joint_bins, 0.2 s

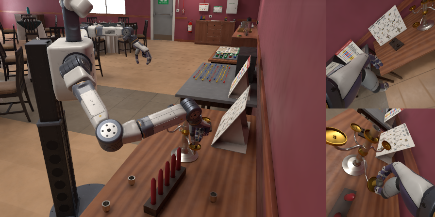R joints 32 51 -21 88 76 -72 -33, 575 -358 181, 0 -1 -100, 72 69 -1, 22, tips 15 27 124, 24 64 125, 6 63 124, -10 43 56, -22 42 51. L joints 39 104 -33 120 106 -54 -4, 429 400 373, 0 0 -100, -91 42 0, 55, tips 15 -12 125, 24 -82 125, 6 -82 126, -10 -40 66, -21 -39 59. Torso joints 721. Base. Camera 222 -1291 769, 19 90 -40, 98 -20 2

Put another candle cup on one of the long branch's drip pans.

109 121 142 159 62 128 228 18 128 128 128 128 128 128 128 128 128 128 128 128 128 128 128 128 128 128 128 128 128 128 147 128 128 128 128 128 128 128 128 128 128 128 128 128 128 128 128 128 128 128
